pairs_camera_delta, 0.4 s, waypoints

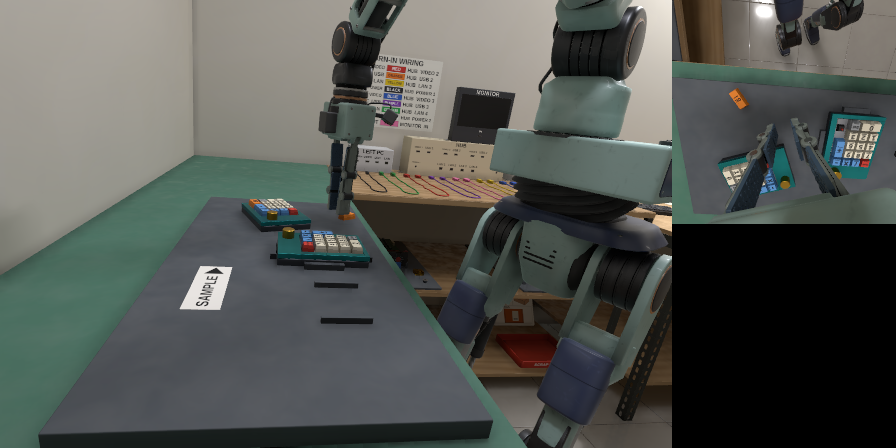R 6 -44 750, -10 95 28, 46 29 -84, 26. Camera 253, 10 -95 -29

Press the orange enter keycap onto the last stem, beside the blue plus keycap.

position x=+19 y=-13 z=+90 rotation rx=+1.8 ry=-14.9 rz=-4.6
